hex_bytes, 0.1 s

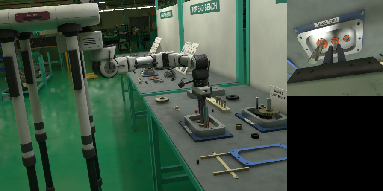R 228 408 1290, 1 100 0, -15 0 99, 14. Base. Camera 1309, -2 23 97, 100 9 0

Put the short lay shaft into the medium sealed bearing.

802802817800800800FFF800800800
